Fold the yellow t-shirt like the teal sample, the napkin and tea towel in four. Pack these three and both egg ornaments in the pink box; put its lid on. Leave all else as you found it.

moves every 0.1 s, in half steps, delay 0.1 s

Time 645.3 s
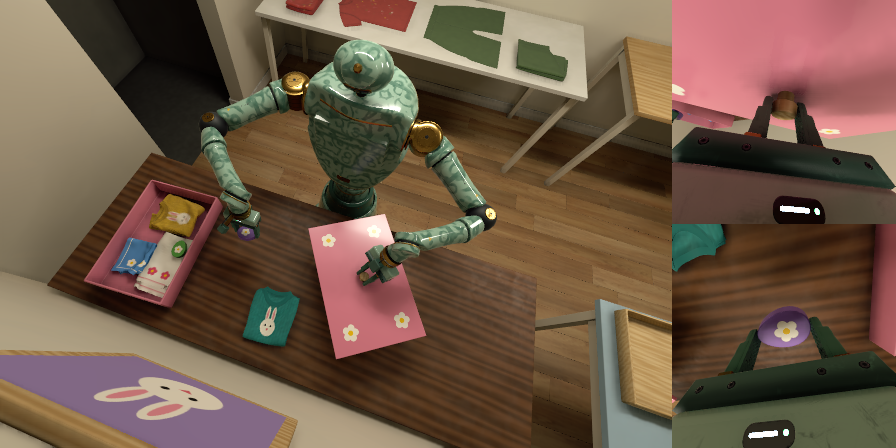C565 R428745356495599486404499529069e400689432 L530739312448581474545500411031e622703355

B509434497
B510431497
B510429497
B510428498
B509429497
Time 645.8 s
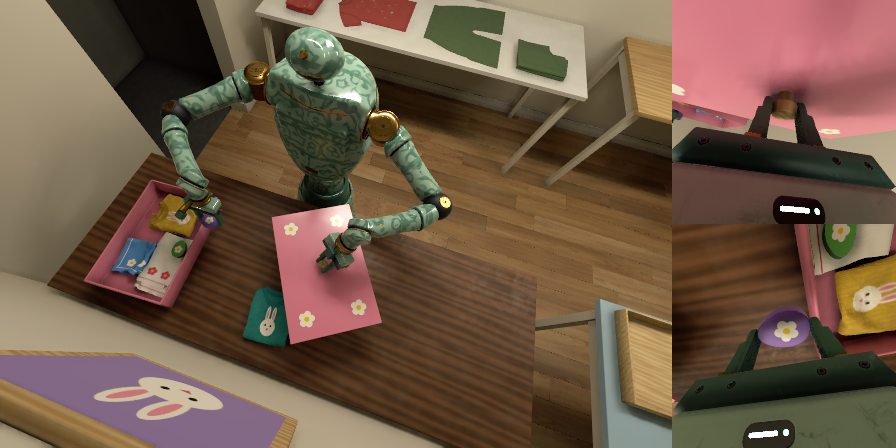C565 R389745369495599486405499530069e365689444 L491739324448581474544500410031e587703365

B510429497
B510433497
B509435498
B508439498
L503494503 B508443498
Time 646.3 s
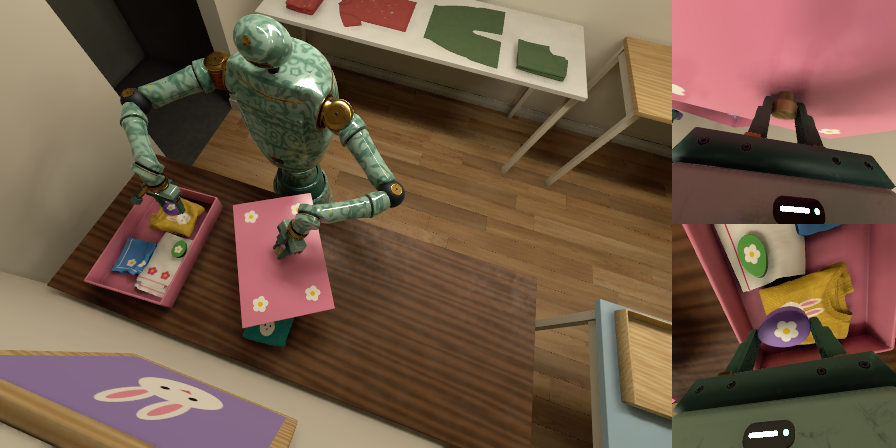C565 R356746380495599486405499531069e329689457 L457739334448581475543500410031e550703376

B507449498
B506454498
B506460498
B505468499
B504475499
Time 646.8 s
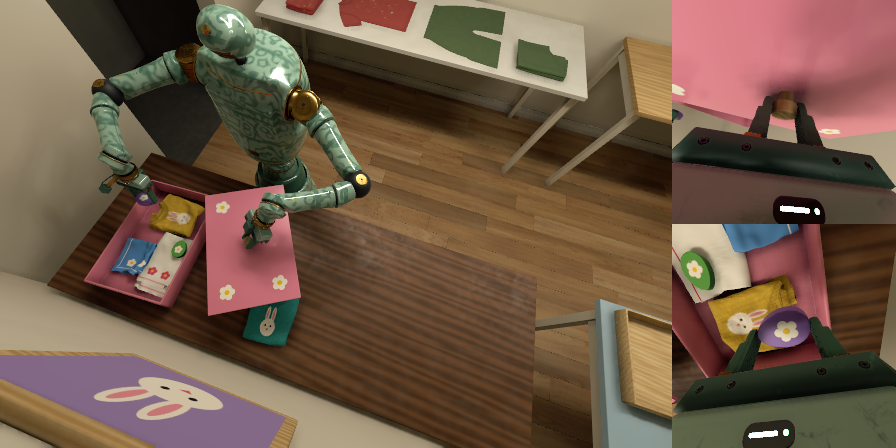C565 R326745391495599486405499532069e303689466 L427739344447581475543500410031e524703384

B502483499
B501491500
hold
hold
hold
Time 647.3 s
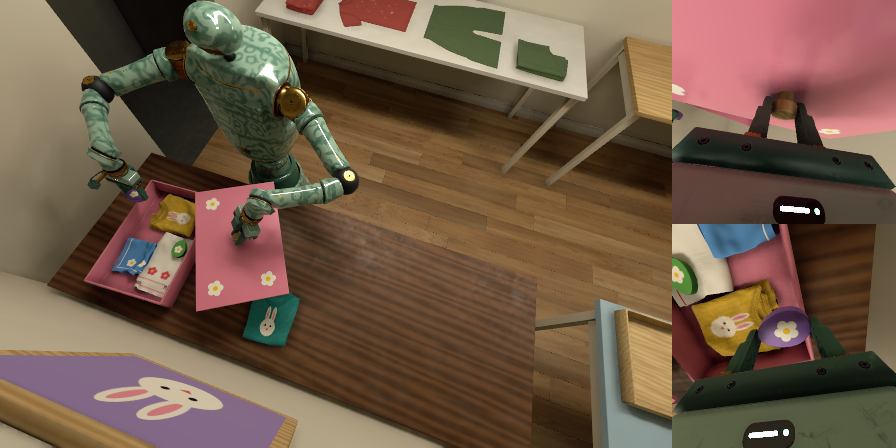C565 R318745394495599486405499532069e296689469 L420739347447581475543500410031e516703386

hold
hold
R502502473
R504506447498498501500
R505510437498496501500
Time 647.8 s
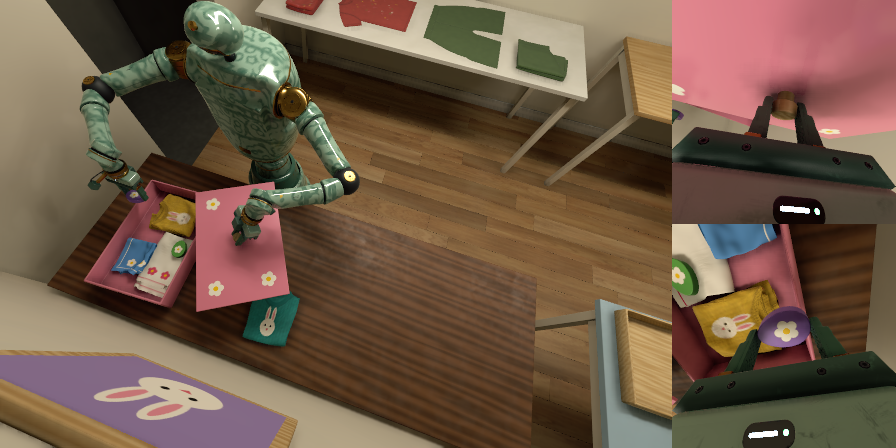C565 R319746392495599486405499532069e297690467 L420739347447581475543500410031e516703386

R504510440498496501500
R503512449498496501500
R503514455
R503516461498496501500
R502518467
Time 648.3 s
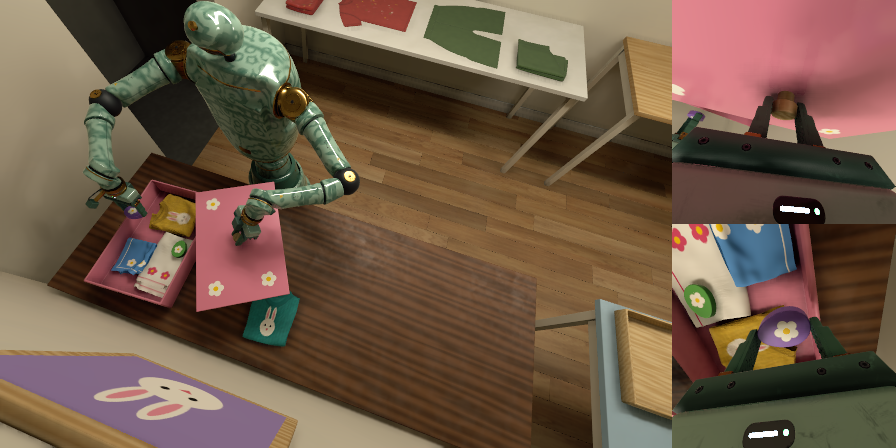C565 R320749376495599485404499529069e305693455 L420739347447581475543500410031e516703386

R502520473
R501524477
R500528481
R501530484
R500528487
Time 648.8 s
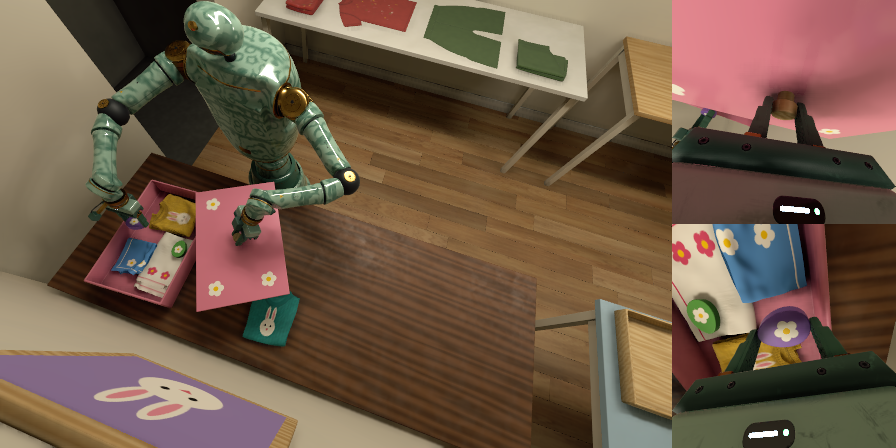C565 R320756369495599485404499528069e311696449 L420739347447581475543500410031e516703386

R500528494
R499524496
R499522498
R500520500
R500520500
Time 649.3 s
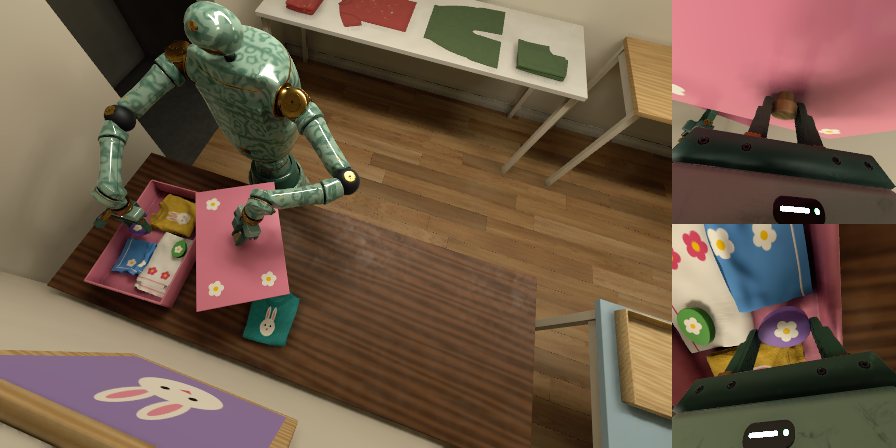C565 R319763366495599485404499528069e315700447 L420739347447581475543500410031e516703386

R502518501
R501516502
hold
R499502502
hold
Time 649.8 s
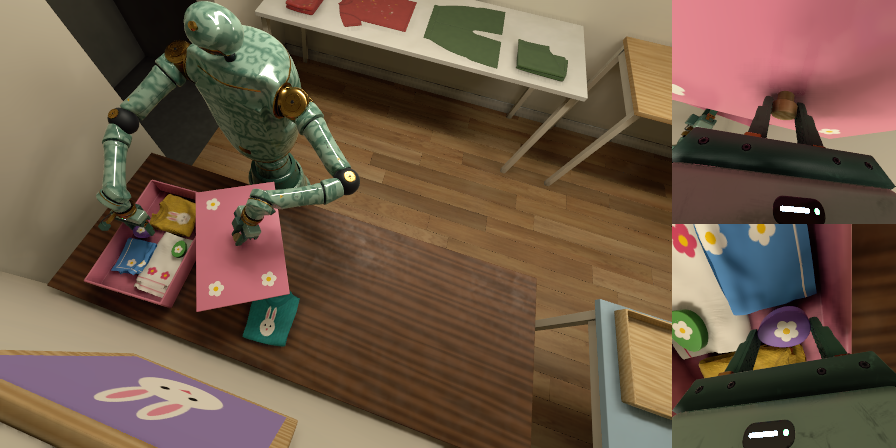C565 R320768366495599485404499528069e316703446 L420739347447581475543500410031e516703386

hold
R499504502
R499510502
R501514502
R501514502
R501516502
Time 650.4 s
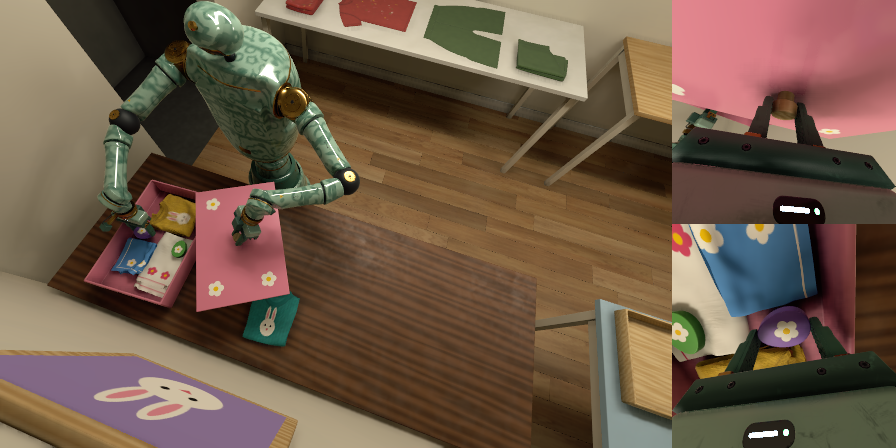C565 R319770366495599484404499528069e317704446 L420739347447581475543500410031e516703386

R499516502
R499514502
R501512502
R502508501
hold
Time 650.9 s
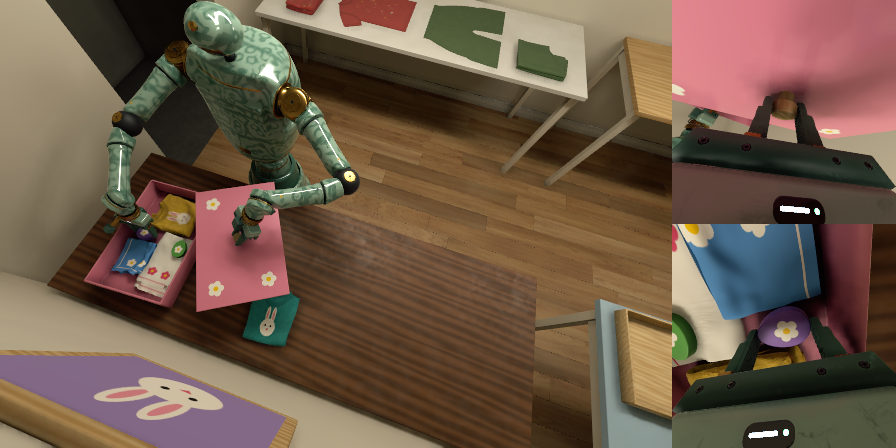C565 R319774366494599484404499528069e318706446 L420739347447581475543500410031e516703386

R499498502
hold
hold
hold
R502498501498500499510
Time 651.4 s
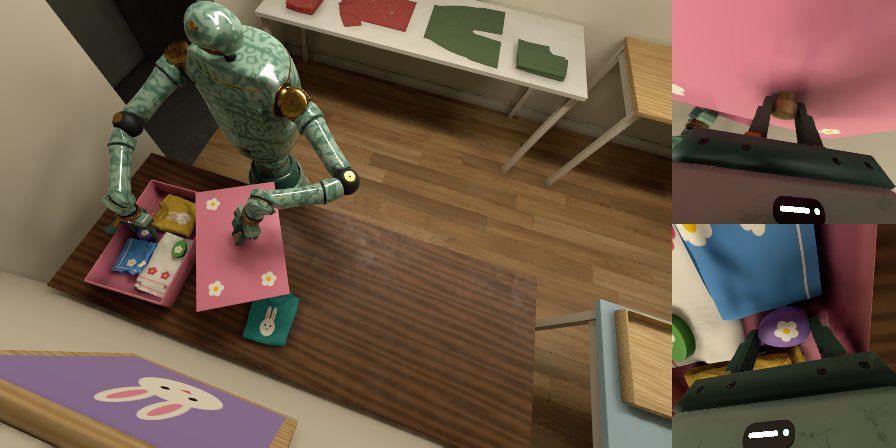C565 R319775366495599484404499528069e318706446 L420739347447581475543500410031e516703386

hold
R499498502
hold
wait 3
R501490502
R501480502
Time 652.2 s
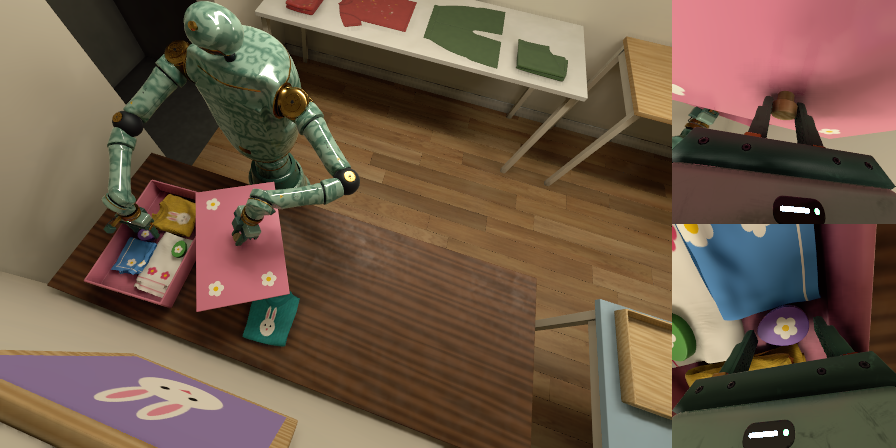C565 R319775366495599484404500528079e318706446 L420739347447581475543500410031e516703386

R501472502
R501470504500498500500
R500464506502494501500
R500458508502488501500
R503450511502484501500
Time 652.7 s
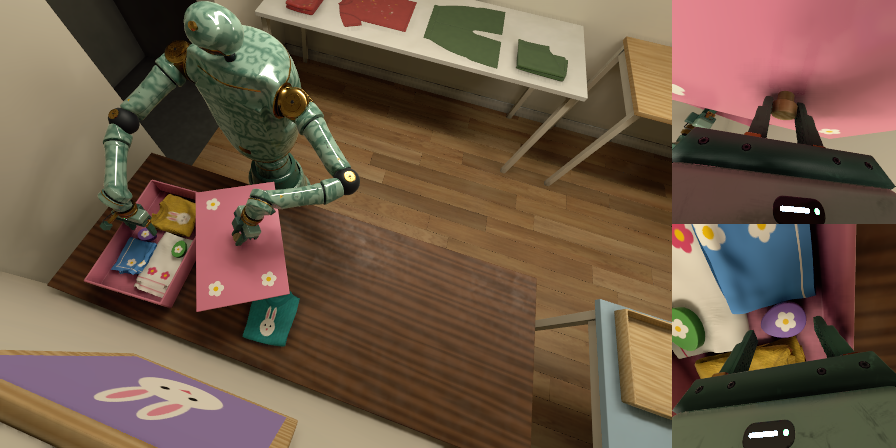C565 R320768367495599484403499526079e315703447 L420739347447581475543500410031e516703386

R502446515503482503500
R501454517504480501500
R500464519502478501503
R500478519500474500500e480486517
R501486517499470498503
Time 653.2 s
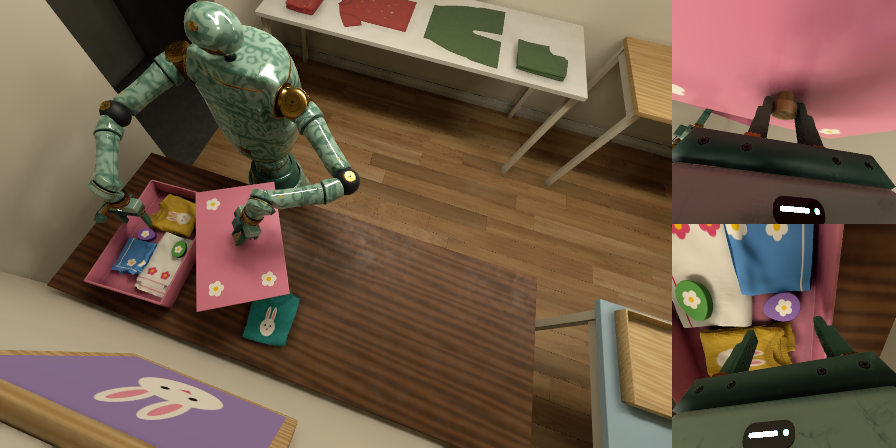C565 R320757371496599485400497509081e310698451 L420739346447581475543500410031e516703386

R503488518497468497500
R502490520497470497500
R502490520499470498500
R502490521499468498503
R502492521497468497500
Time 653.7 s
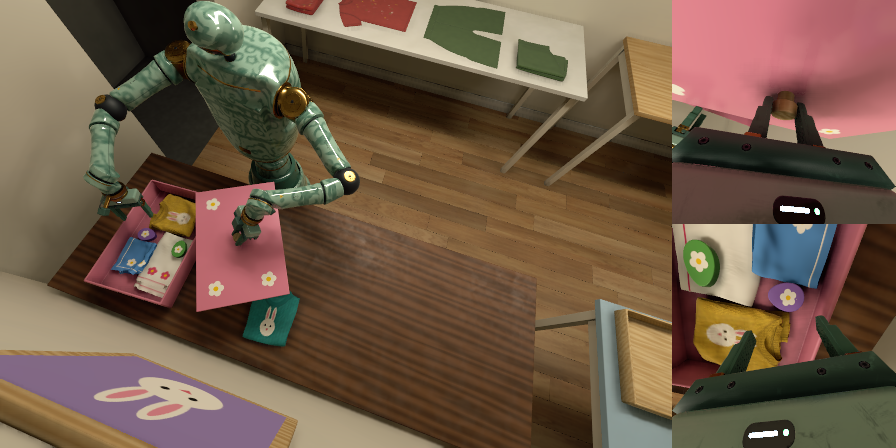C565 R321754375503598483402499480084e305697456 L420739347447581475543500410031e516703386

R501492523497470497500
R499494523499470498500
R499492523496468499504
R501494523497468497500
R501496525497470497500
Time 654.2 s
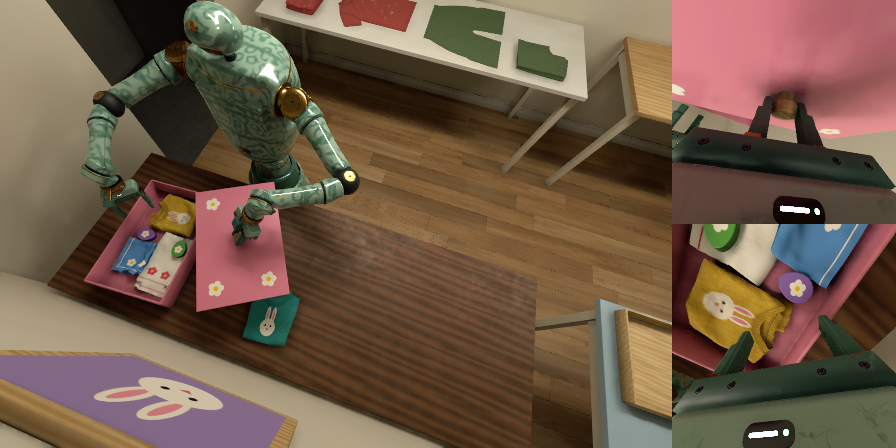C565 R321752380509598482410500456091e301699462 L420739347447581475543500410031e516703386

R500496527499470498500
R499496529499468498504
R499496529497468497500
R500498527497472497500
R501498517498482499500
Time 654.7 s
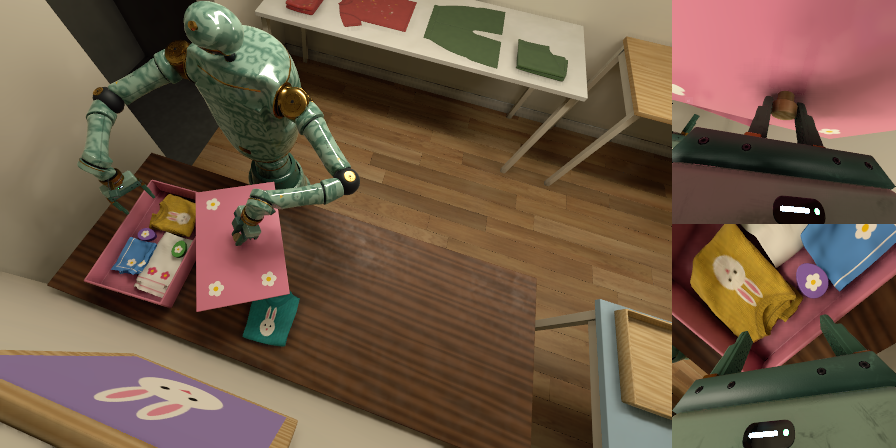C565 R321751388517597483429500429095e298700468 L420739346447581475543500410031e516703386

R500498506
hold
hold
B500500499
B499501492
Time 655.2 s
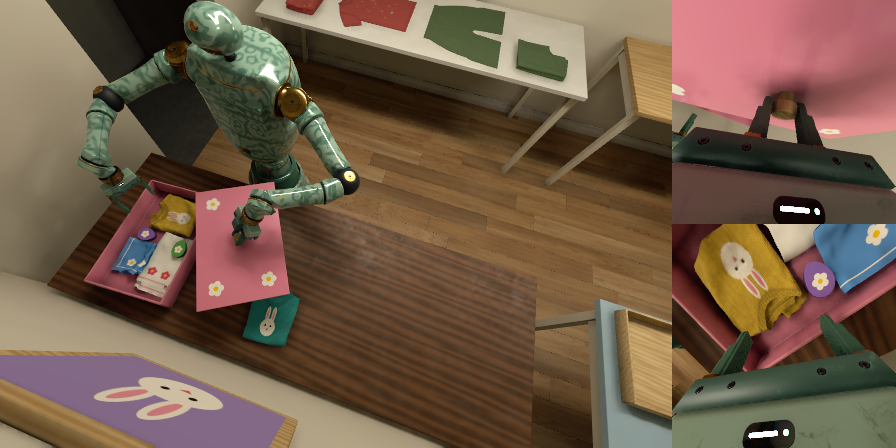C565 R321751390519597484435500424095e297700470 L420739347447581475543500410031e516703386

B499502478
B498504463
B497505449
B496506439
B496507432
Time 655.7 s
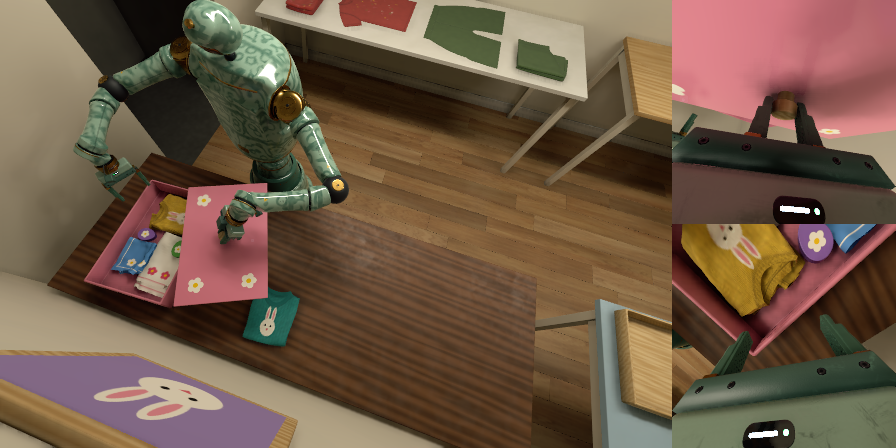C565 R311751404517597482426500433095e297700483 L404739349445581482531500405031e506703378

B496508429
B496508429
B496507433
B497505442
B498504453
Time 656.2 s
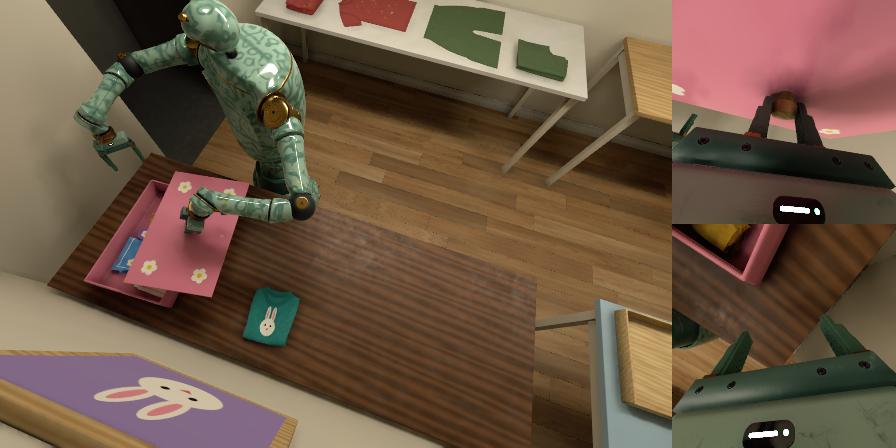C565 R296751436512597478411500454095e304700517 L373739359442581497506500400031e479703362

B498503468
B499502483
hold
hold
hold
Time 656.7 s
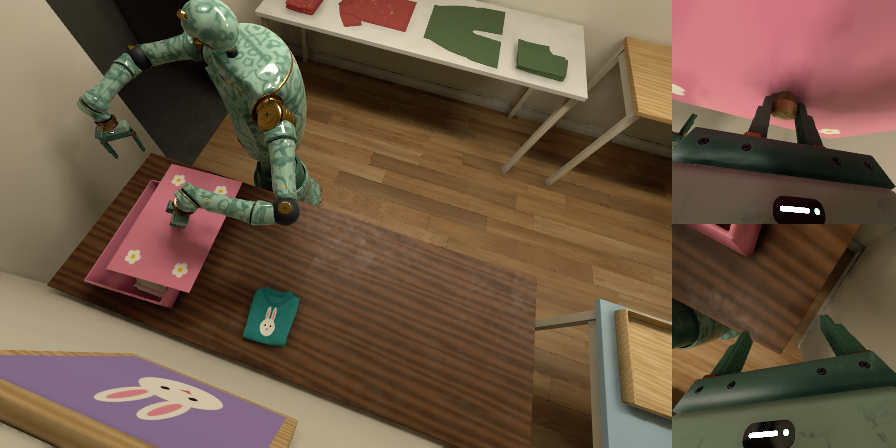C565 R294751447510597477408500461095e309700530 L363739364442581501498500400031e467703357

hold
R502498501498500499503 L499496502
R508498502489500495500 L482496497
R511498504478498489500 L464498493
R513500504472496487500 L456498493
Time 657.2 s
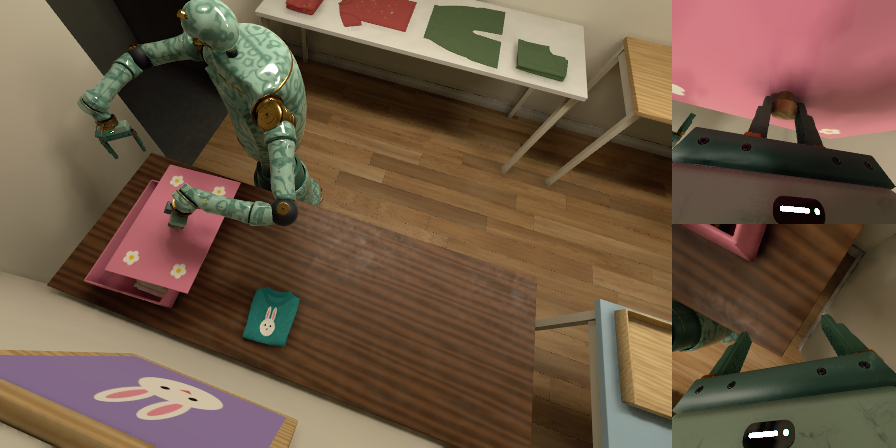C565 R295751447512595472408500461098e309701531 L361739364442581501498500400031e465703357

R514498502472498489504 L456498493
R514496502472498489500 L459498492
R514496502472498487503 L462500493
R515498500472498487500 L466502494498502501500
R513496500472498487500 L469500493
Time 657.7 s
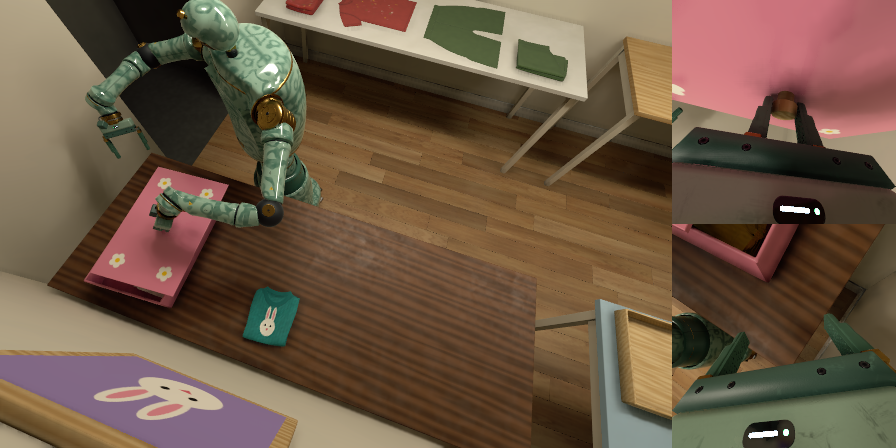C565 R298750447523583449409500459105e312707542 L349740361442581502498500400031e454706357

R510496501474498488500 L473500494
R508496500476498489500 L475502494
R510498501478498489500 L476504495
R510498501478498489503 L476506495
R510496501478498489500 L478506495
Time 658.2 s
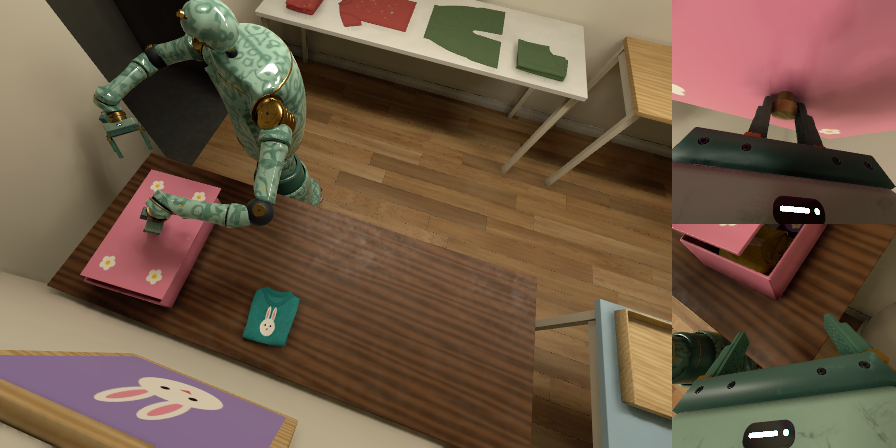C565 R300750447532567433410500457105e315713548 L341742359442581501497499400031e446708359

R508496500478500489500 L480508496
R509498499476500489500 L483508495
R509498499476498489500 L484510497
R509498499478498489500 L486510498
R508498500480498492500 L489510496
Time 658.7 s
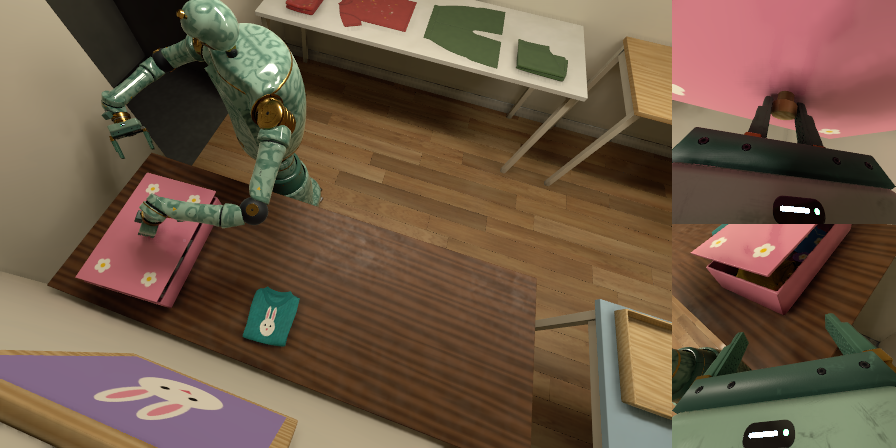C565 R302749447539548421410500456108e319719551 L336746358442581501497499400031e440710361

R504496499487500494500 L494504498
R502498501
hold
hold
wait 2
L502500501
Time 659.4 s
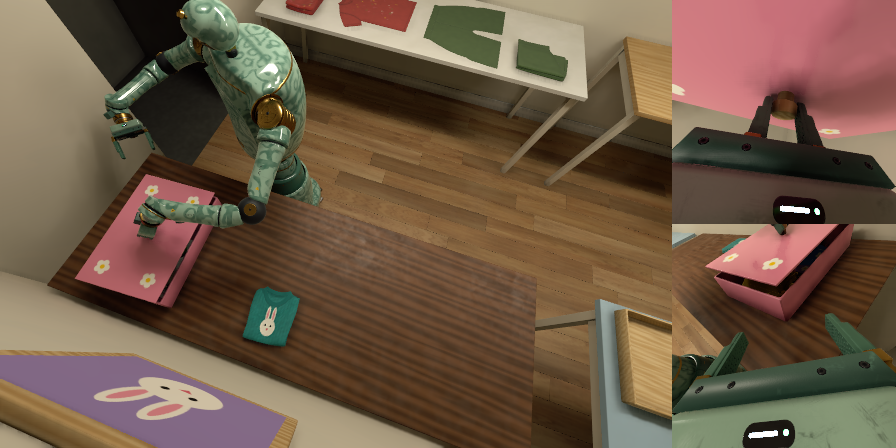C565 R303749446540541418410500456108e321722552 L334747358442581501497499400031e439711361

L504506501
L504510501
L504510501
L502510501
L502510501
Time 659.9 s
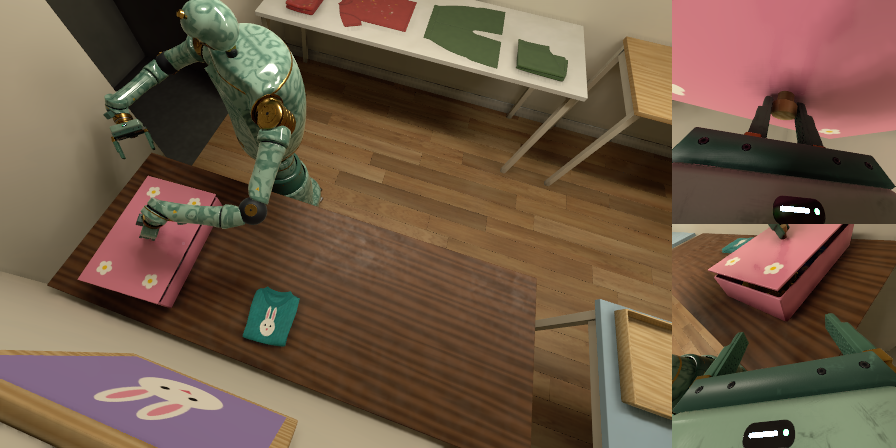C565 R303749446540541418410500456108e321722552 L335750358442581501497499400031e439712362

L504510499
L504508499
hold
hold
L501496502
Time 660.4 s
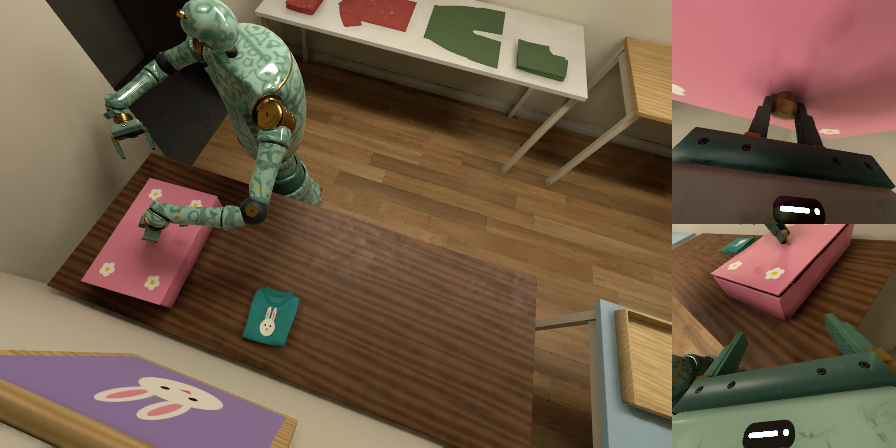C565 R303749446540541418410500456108e321722552 L335753357442581501497499400031e439713362

hold
R502498501
hold
L502496501500502500500
L500498500
L500498500
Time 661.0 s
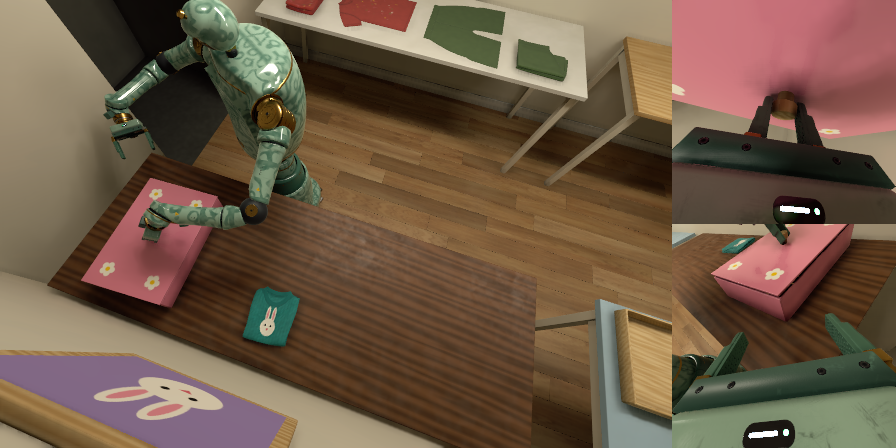C565 R303749446540541418410500456108e321722552 L335754357442581502496499400031e439713362

L501498502
L501500502
L502500501
L502500501
L502500501
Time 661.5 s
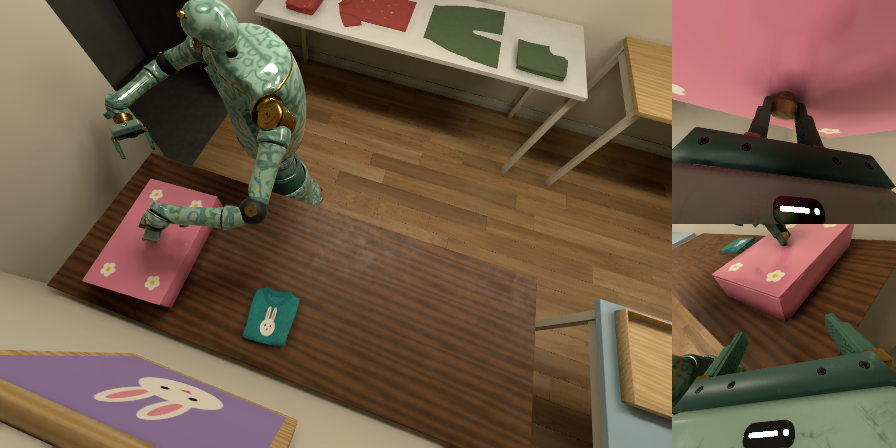C565 R303749446540541418410500456108e321722552 L335755357442581502496499400031e439714363

L504502501
L504500501
L504502501
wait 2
L502504501
L502506501
hold
L504510501
hold
L504512501
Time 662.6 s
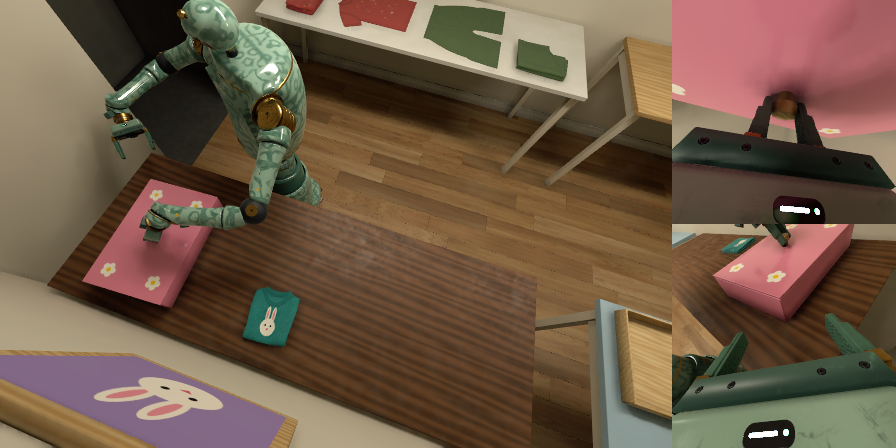C565 R303749447540541418410500456108e321722552 L335755357441581502496499400031e439714363

hold
hold
L502506501
L501502502501500498510
L501500502501500498506
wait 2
L502498501500500500538
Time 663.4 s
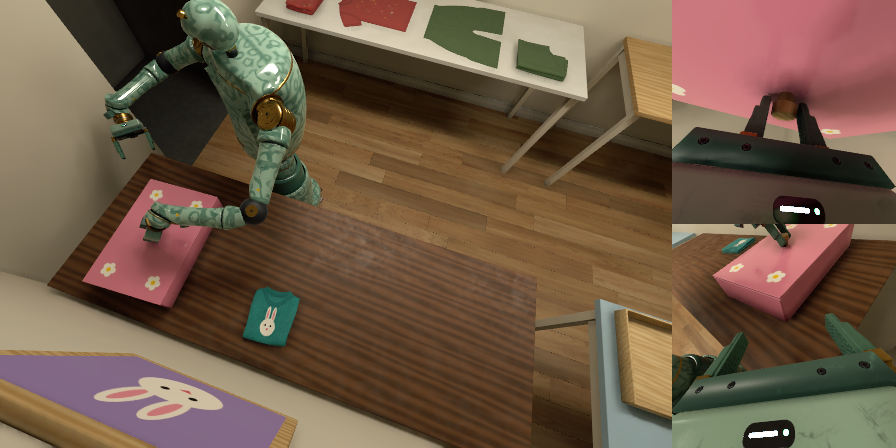C565 R303749446540541418410500456108e321722552 L335755358442581502496499400037e439714363

hold
hold
hold
hold
hold
R499496504 L506480500500500500509
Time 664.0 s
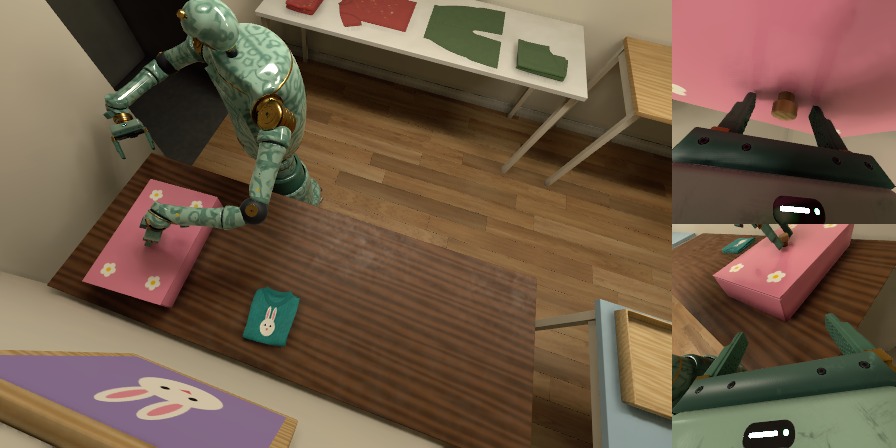C565 R303749447540541418410500456108e321722552 L335755358442581502496499400075e439714363

R497494510 L513460500500500500519
R496494511 L521450500
R496494511 L525454499500500500506
R495492511 L528460498499498502500
R494492513 L532464499501496504500
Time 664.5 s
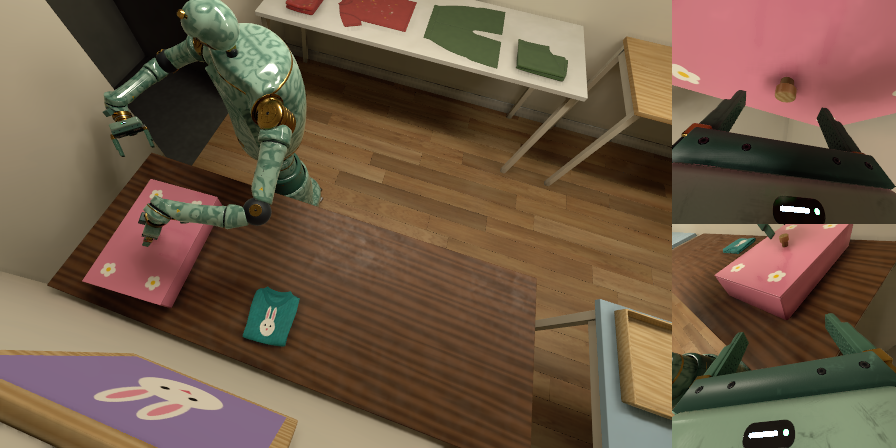C565 R302748449540541418410500456108e321721553 L339745357441581501496499400100e443710360

R494492513 L535470500500492508500
R493490515 L541470502498488512504
R493490515 L549472503498486514500
R495490515 L553472504498486514500
R493488515 L561474506498486514500
